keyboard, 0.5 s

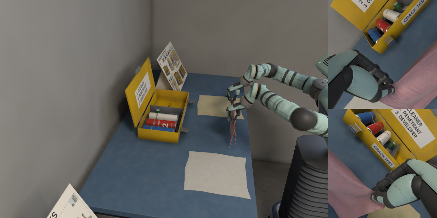R 399 784 1506, 1 100 0, -98 1 18, 0, tips 14 33 104, 18 42 105, 4 42 105. L 356 785 1291, 1 100 -1, 98 -1 -19, 0, tips 13 -29 104, 18 -39 104, 4 -37 105. Base. Camera 946, 1 49 87, 100 -2 0

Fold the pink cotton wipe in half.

R> a24 f38 w4 k1 l2 L> a24 f38 w5 l1
